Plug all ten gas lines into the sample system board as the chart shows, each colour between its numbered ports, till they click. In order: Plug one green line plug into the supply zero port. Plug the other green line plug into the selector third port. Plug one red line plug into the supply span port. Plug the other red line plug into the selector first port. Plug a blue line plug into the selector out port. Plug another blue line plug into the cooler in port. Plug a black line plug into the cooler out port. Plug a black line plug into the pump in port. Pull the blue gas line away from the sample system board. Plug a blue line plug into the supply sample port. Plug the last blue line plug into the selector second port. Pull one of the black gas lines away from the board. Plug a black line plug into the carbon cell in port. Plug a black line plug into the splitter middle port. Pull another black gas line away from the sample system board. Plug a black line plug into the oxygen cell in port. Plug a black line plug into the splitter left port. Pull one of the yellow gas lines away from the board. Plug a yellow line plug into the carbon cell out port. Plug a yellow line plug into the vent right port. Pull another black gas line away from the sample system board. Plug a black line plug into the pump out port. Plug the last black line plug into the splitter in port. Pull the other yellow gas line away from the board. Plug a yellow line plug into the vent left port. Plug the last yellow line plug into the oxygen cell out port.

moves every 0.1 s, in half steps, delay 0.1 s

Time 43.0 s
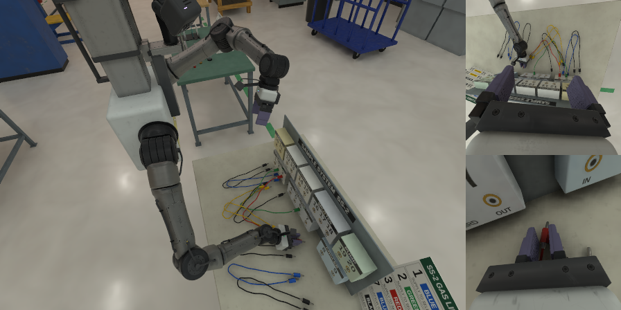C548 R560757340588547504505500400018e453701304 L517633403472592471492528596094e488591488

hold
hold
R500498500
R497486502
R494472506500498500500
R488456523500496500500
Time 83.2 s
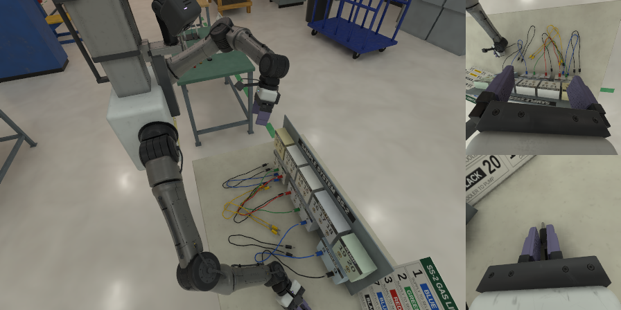C548 R554757272564547440432500427015e465679289 L517633403472592471492528596094e488591488

R504456511500486500500
R512446516500472500500
R518442520500466500500
R521442520500464500500
R523442524502464499500
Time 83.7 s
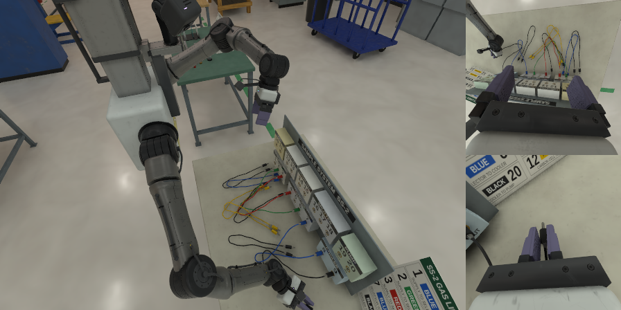C548 R556745276573547451445500417015e464668283 L517633403472592471492528596094e488591488

R520444523502464499500
R520444523500464500500
R520444523500464500500
R520442523500466500500
R520444523500466500500
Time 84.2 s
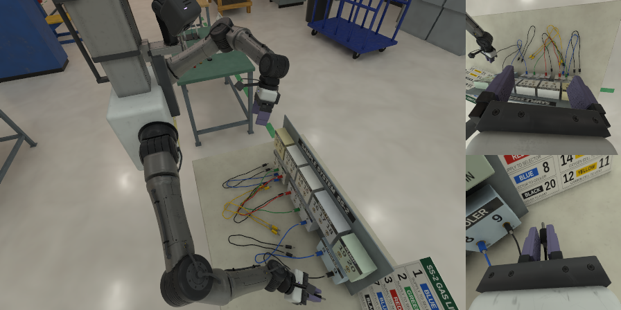C548 R561730282586547477474500403015e464653277 L517633404472592471492528596094e488591488

R518444524500464500500
R518442524500464500500
R517444522500466500500
R517448522500468500500
R515458519500474500500
